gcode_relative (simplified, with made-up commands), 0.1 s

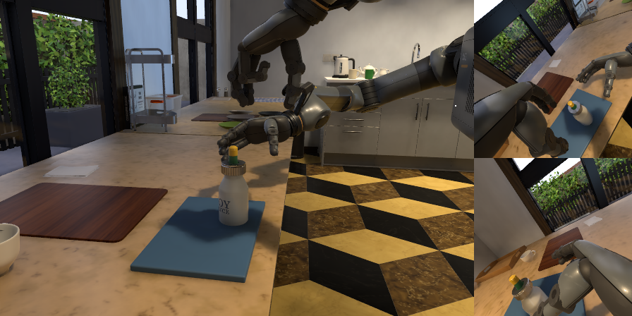R 561 188 135, 2 92 -38, 100 -2 0, 96, tips 17 -11 122, 29 104 124, 6 105 125, -18 105 121. L 483 333 256, 2 1 -100, -98 21 -2, 59, tips 17 -9 123, 27 -85 125, 6 -85 125, -13 -40 66. Camera 332 903 313, 32 -91 -26, -94 -34 0

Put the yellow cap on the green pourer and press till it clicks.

T1 G91 G1 X0.1 Y-8.3 Z10.9
T2 G91 G1 X0.0 Y0.0 Z0.0 A0.0 B0.0 C0.0 S59.6
